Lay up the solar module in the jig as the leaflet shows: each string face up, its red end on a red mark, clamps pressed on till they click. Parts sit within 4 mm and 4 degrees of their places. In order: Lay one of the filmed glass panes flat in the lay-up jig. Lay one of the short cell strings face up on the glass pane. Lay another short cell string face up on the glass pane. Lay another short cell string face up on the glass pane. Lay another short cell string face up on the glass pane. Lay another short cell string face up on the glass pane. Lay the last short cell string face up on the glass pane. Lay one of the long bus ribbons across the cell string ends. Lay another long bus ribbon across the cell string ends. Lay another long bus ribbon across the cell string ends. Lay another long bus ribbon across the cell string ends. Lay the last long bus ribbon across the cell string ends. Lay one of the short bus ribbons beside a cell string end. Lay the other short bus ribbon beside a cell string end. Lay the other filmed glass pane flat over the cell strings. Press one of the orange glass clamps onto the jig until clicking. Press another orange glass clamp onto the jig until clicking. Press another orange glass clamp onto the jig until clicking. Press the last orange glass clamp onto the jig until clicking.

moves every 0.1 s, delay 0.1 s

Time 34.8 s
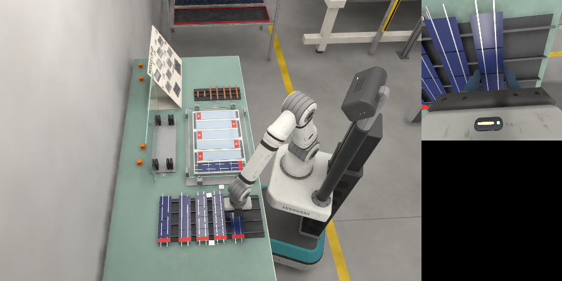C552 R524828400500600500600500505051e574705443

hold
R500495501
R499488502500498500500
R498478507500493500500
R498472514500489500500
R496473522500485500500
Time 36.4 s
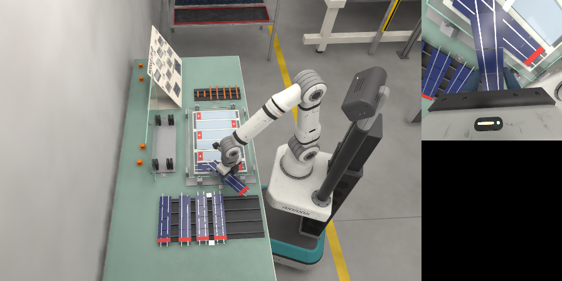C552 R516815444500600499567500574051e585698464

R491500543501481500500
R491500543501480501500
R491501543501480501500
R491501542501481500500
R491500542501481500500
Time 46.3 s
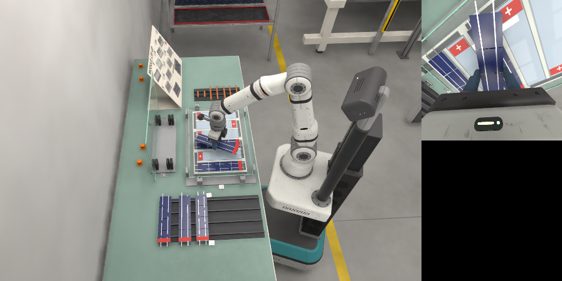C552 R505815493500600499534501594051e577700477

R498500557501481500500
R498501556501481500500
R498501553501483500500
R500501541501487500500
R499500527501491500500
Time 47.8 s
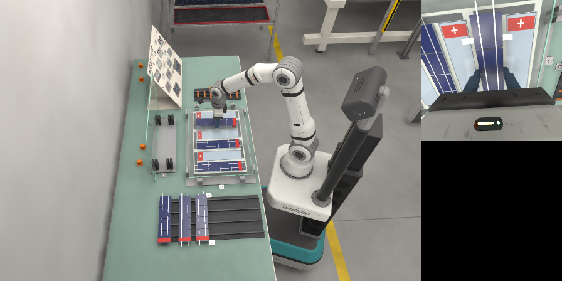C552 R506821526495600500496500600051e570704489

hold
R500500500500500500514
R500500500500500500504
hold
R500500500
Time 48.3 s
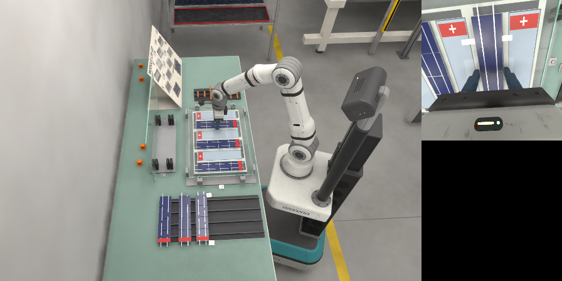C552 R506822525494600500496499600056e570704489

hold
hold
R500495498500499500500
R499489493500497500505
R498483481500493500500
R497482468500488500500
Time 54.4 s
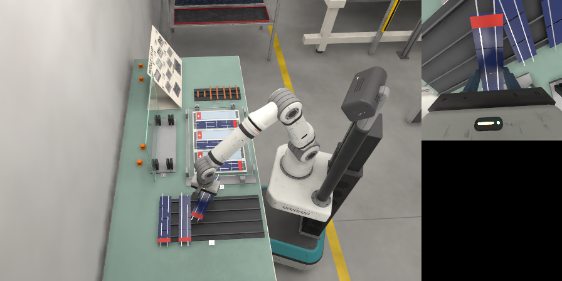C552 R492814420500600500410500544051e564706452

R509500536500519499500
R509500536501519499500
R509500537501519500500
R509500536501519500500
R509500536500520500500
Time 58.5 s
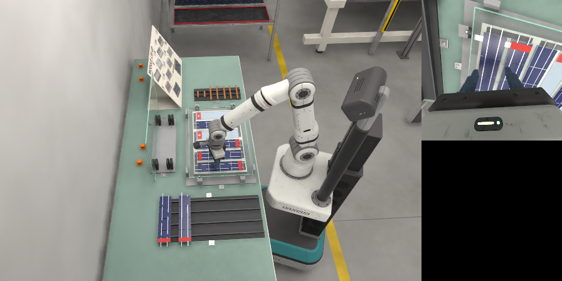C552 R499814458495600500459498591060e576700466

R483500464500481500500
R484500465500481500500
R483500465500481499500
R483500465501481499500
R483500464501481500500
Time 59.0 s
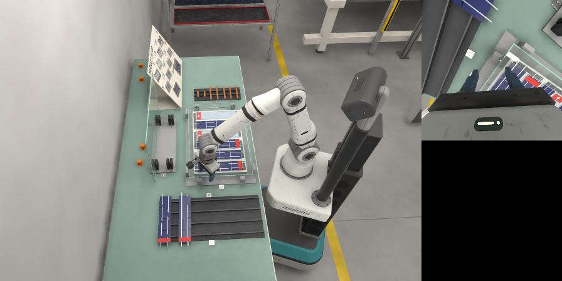C552 R490814439497600500430498572060e566704459

R484500465500481500500
R484500465500481499500
R483500465500481499500
R483500465500481500500
R484500465500481500500
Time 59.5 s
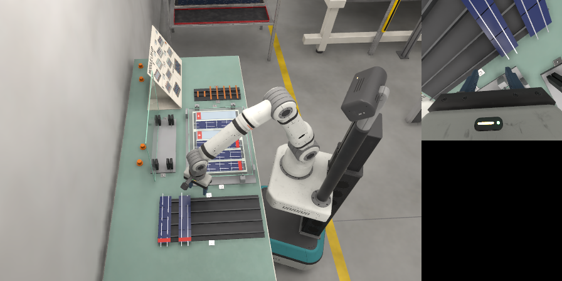C552 R481814421498600500410498543060e557710451

R484500465500481499500
R483502465500481499500
R484505467500481500500
R486510469500482500500
R487514473500483500500
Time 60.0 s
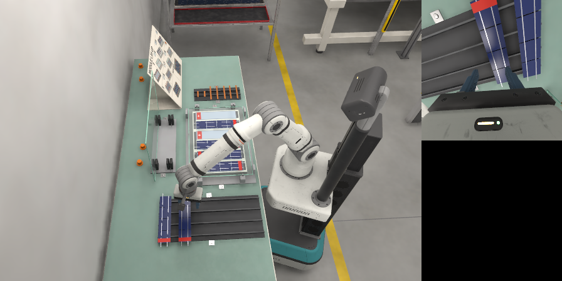C552 R472816403499600500400499510060e548719441

R490513480500487500500
R494509487500492500500
R498504494500496500500
R500502498
hold
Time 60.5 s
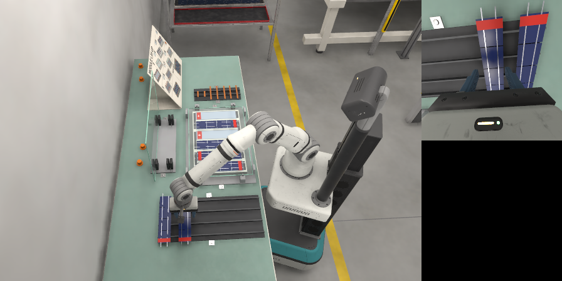C552 R469821397500600501400500495060e544724436

hold
hold
R499503500
R498508501
R497513501
R498515501
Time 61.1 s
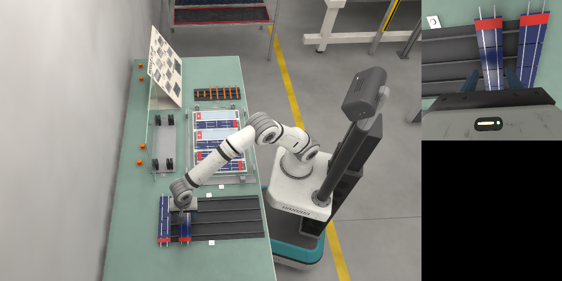C552 R469824397500600501400500496060e542725436

R498513500
R499508500
hold
hold
R500500500500500500488
hold
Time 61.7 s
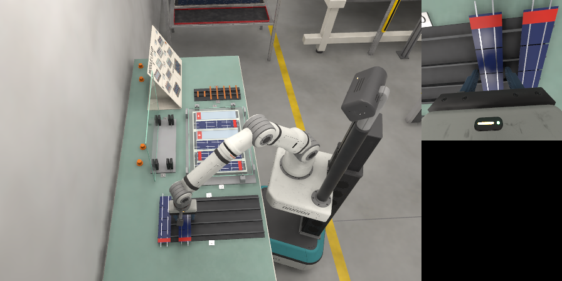C552 R468828397500600501400500496060e541726435

hold
hold
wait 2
R501500500500500500496
hold
R500500500
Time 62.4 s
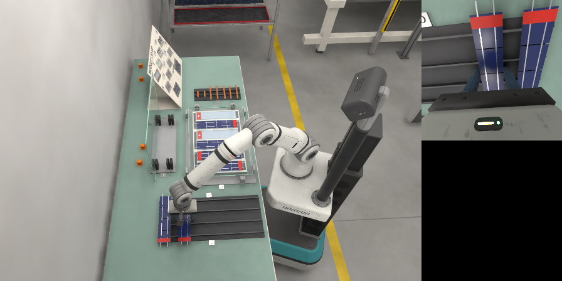C552 R468828397500600501400500496051e541726435

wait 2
R501494501
R501487503500502500500
R503476510500507500500
R505469518500511500500
R509473529500515500500
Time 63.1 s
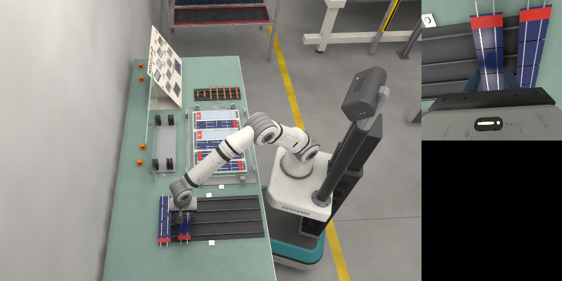C552 R469821400500600501400500502051e545722439

R512481538500518499500
R515491545500519499500
R516497549500519500500
R516500551500519500500
R516500551501519500500
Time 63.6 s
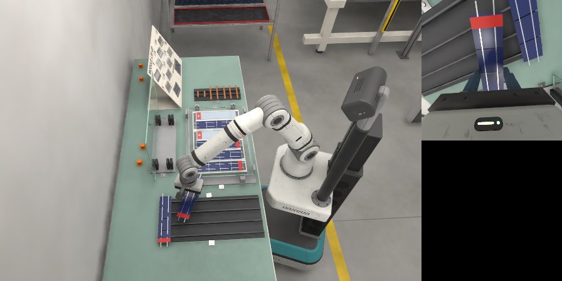C552 R476814422500600500406500534051e554711452

R516500551501519499500
R516500550501519500500
R516500551500519500500
R516500551500519500500
R516500551501520499500
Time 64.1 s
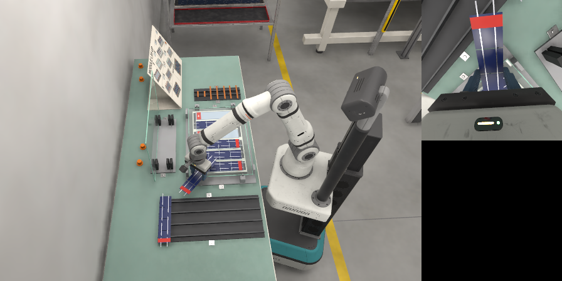C552 R485814448500600500424500565051e563705463

R516500550501520499500
R516500550501519500500
R516500551500519500500
R516500551500519500500
R516500551501519500500
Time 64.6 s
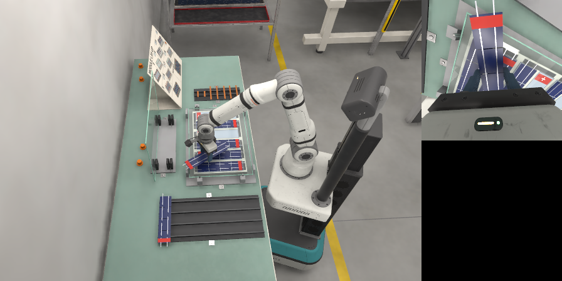C552 R494815475500600499452501587051e570702472

R516500551501519500500
R516500551501519499500
R515501550501519499500
R515501546501517500500
R512500535501513500500
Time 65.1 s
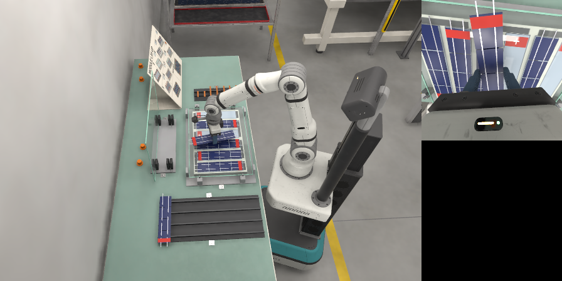C552 R502815499500600500481500598051e573701478

R507499523500509500500
R502500511
R501500504
R500500500501500500500
hold
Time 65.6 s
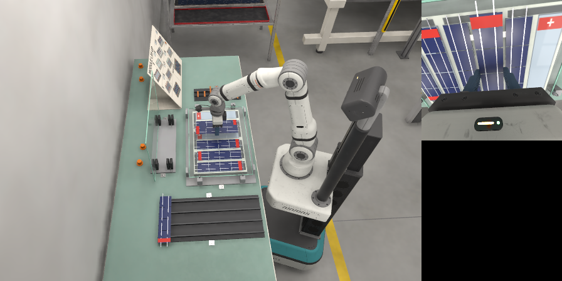C552 R505815510500600500495500600051e574701481

R500500500
hold
R501503500500500501500
R502507499500500503500
R502512499499500504500
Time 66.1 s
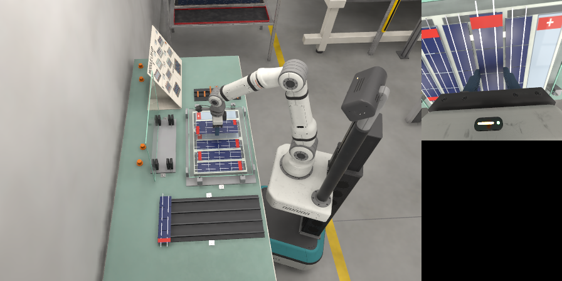C552 R505816510499600500495500600051e575701481

R503514499500500504500
R502511500500500503500
R501506500
hold
R500501500500500500514
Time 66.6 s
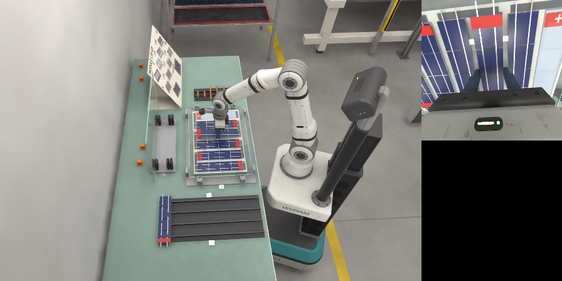C552 R506821509494600500495500600051e574702482

R500500500500500500504
hold
hold
hold
hold
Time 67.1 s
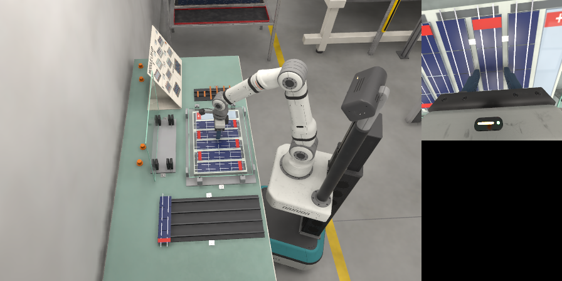C552 R506821509494600500495500600055e574702482

R499495498500499500500
R497489493500497500505
R492484483500493500500
R487484472501488499500
R481489461501484499500
R477494454501482499500
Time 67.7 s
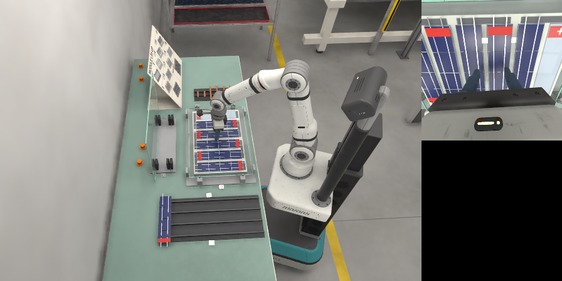C552 R502815501495600500482499598055e575701478

R476498451500481499500
R475500450500481500500
R475500449500481500500
R475500449500481500500
R475500450500481499500
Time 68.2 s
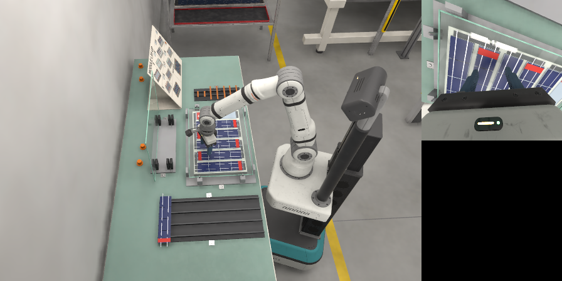C552 R489814475496600500450498587060e566703470

R475501450500481499500
R475501450500480500500
R475500450500480500500
R475500450500481500500
R475501450500481499500
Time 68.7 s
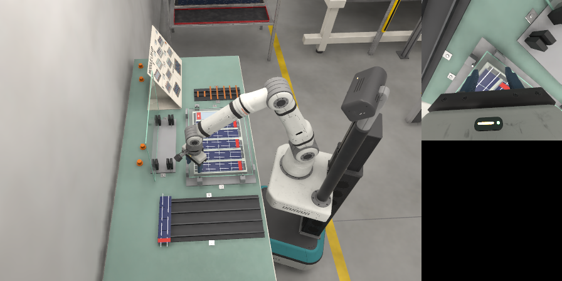C552 R475814449497600500423498564060e555710460

R475500450500481499500
R475500450500481500500
R476500450500481500500
R476501451500481500500
R475501451500481500500
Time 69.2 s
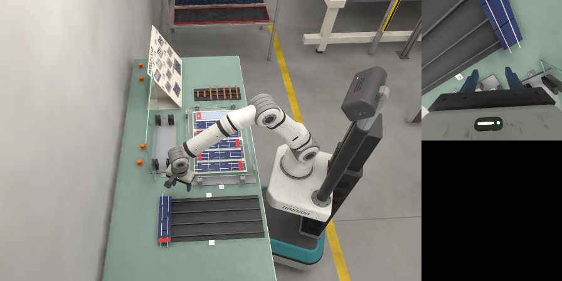C552 R462814423499600501406499533060e542720448

R475502452500481500500
R477508454500481499500
R480514459500483500500
R485515469499487500500
R491512481499491500500
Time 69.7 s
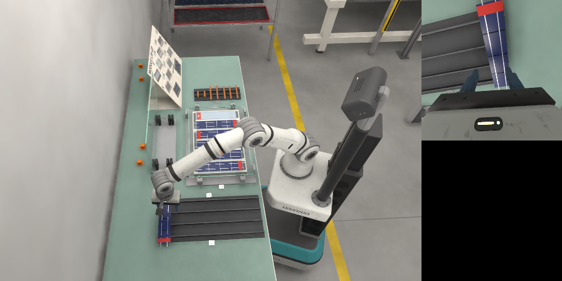C552 R450818399500600501400500501060e531737435

R496506492
R499502497
hold
hold
R499504501
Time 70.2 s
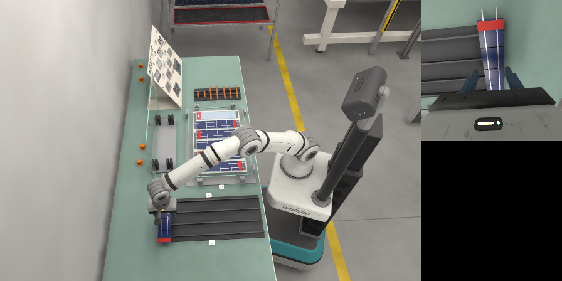C552 R448821396500600501400500495060e530739434

R498508502
R497513502
R497515501
R498513501
R499508501
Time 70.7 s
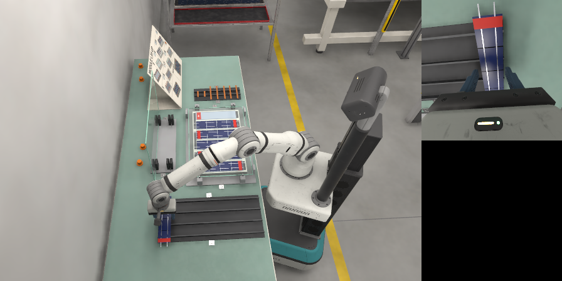C552 R447826396500600500400500496060e528742433

hold
hold
R500500500500500500488
hold
hold
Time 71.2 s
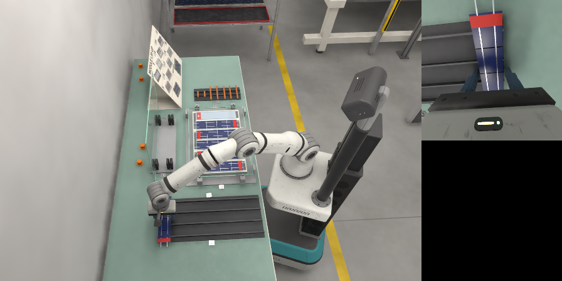C552 R447828397500600501400500496051e527742433

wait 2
R500499499500500501496
hold
R500500500500500500500
hold
R500499501
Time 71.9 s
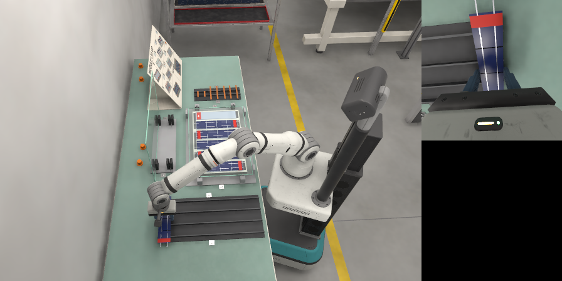C552 R447828396500600501400500496051e527742433

R501493501
R502485504500502500500
R505475512500506500500
R508469521500510500500
R513473534500513500500
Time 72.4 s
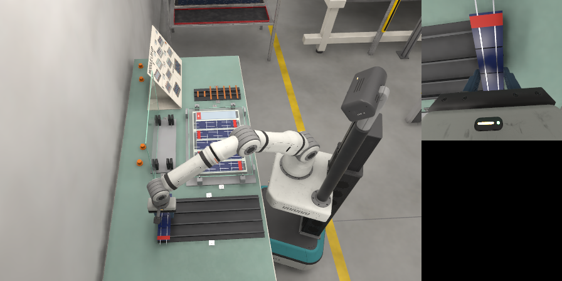C552 R448820400500600500400500501051e531736437

R517483545500515500500
R519493552500516499500
R520497554500517499500
R520500554501517499500
R521500555501516500500
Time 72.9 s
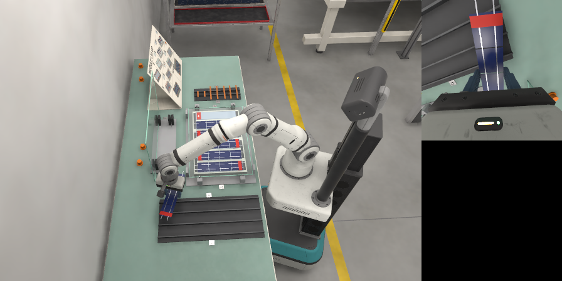C552 R458814424500600500405500530051e541720451

R521500555501516500500
R521499555500516500500
R520500555500516500500
R520500555501516499500
R520500554501516499500
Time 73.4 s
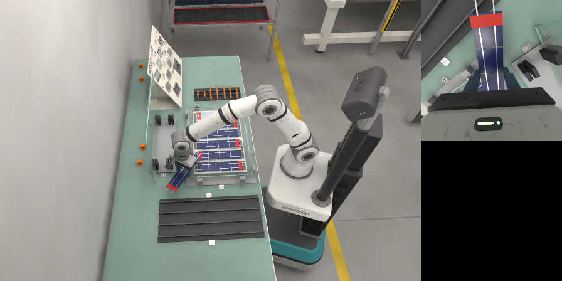C552 R469815453499600500417500556051e551712464

R521500554500516500500
R521500555500516500500
R521499555501516500500
R520500555501516499500
R521500555501516499500
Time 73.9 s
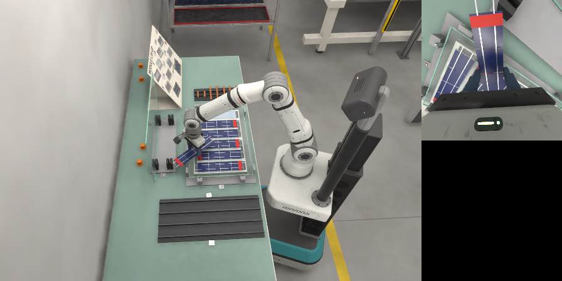C552 R480815482500600500437500578051e559707475

R521500555501516500500
R520500555501516500500
R520500555500516500500
R520500555500516500500
R521500555501516500500
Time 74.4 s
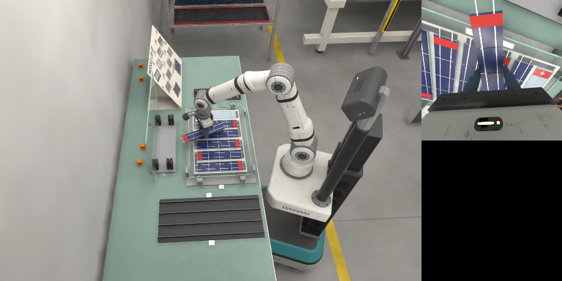C552 R491815511500600500463500593051e564706485

R521500554501516499500
R520500553501516499500
R518500551500515500500
R515500539500512500500
R510500526501508500500
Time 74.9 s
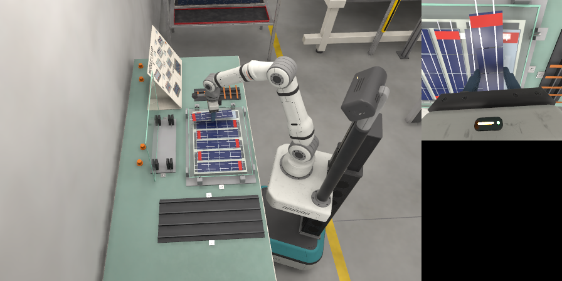C552 R502815538500600499490501600051e567707495

R504500512
hold
R500500500
hold
hold
R501503499499500502500
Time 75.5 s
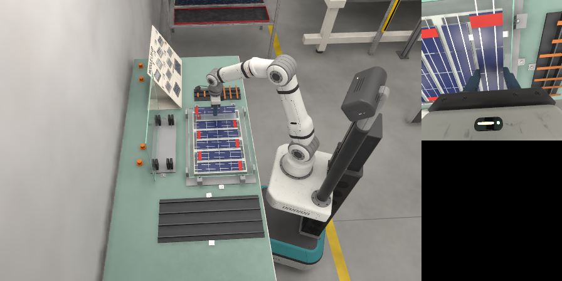C552 R504815543500600501495499600051e567707496

R503507499499500504500
R504511499500500505500
R504513498500501506500
R502511498
R501507500500500502500
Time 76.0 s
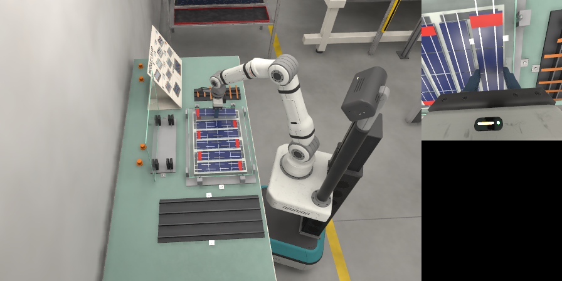C552 R505820542493600500496500600051e568707497

R500503500
R501501500500500500514
R501500500500500500504
R500500500
hold
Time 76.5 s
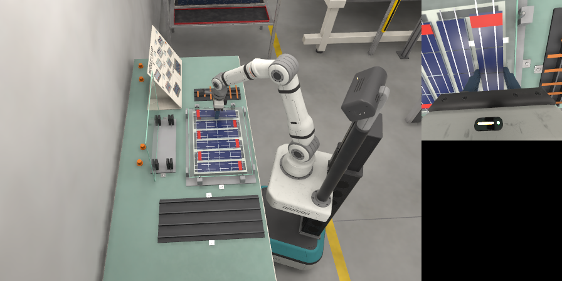C552 R505821542492600500496500600056e568707497

hold
hold
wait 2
R501496501500501500500
R502491502499503500463
R505486507499507500500
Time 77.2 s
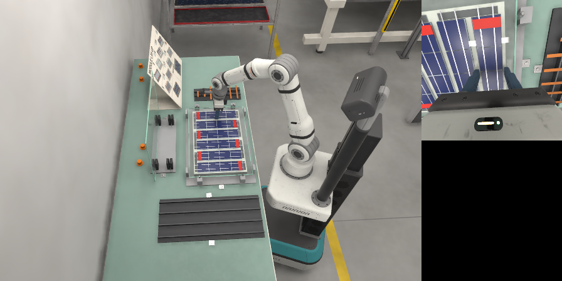C552 R506820542492600500497500600054e569706497

R508485512499512499500
R510487516499516499500
R512491519499518499500
R513496521499519499500
R513499522499519499500
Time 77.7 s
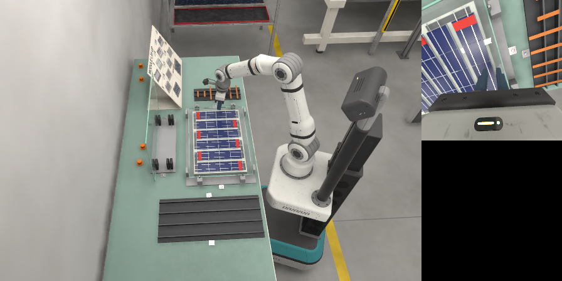C552 R511814551493600500526502597018e572706498

R513500522499519499500
R514500522499519499500
R514500522499519499500
R513500522499519498500
R513500521500519498500
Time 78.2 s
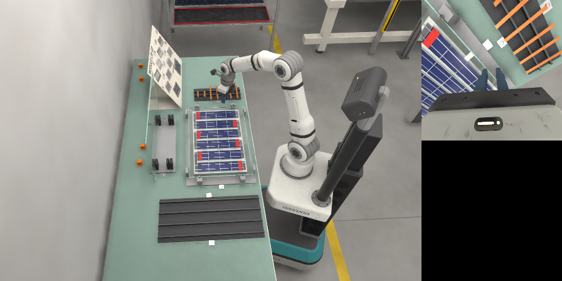C552 R517814561495600500554503584018e573707502

R513500522500519499500
R514500522500519499500
R514500522499519499500
R513500522499519499500
R513500521499519499500
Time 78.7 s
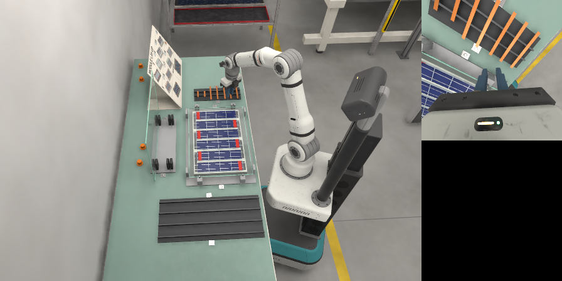C552 R525814574497600500582503557018e574709509

R514500522499519499500
R514501521499519499500
R513503521500519499500
R512506520500518499500
R511509519500518499500
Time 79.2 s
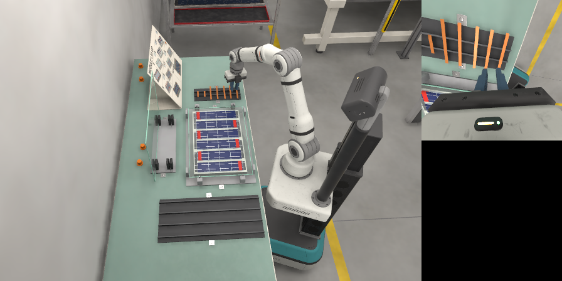C552 R532816585498600499597502526018e575712516

R511511518500517499500
R509509513500513499500
R506505509500509499500
R503502504
hold
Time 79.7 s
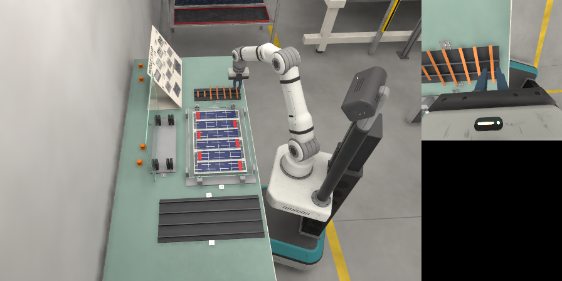C552 R536819591500600499600500505018e575715521

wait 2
R500500500
R500501500
R500504500
R500508499501501500500
R500514499
R500516499
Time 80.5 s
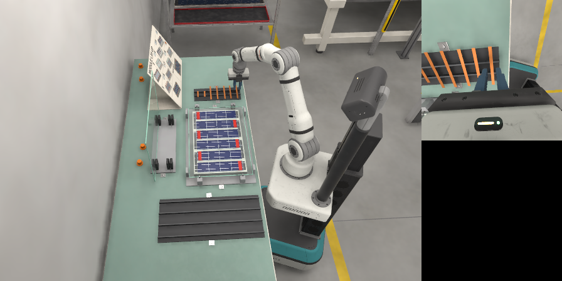C552 R536822591500600500600500504018e574716522

R500513500
R500508500
hold
R500501500
R500500500501500500489
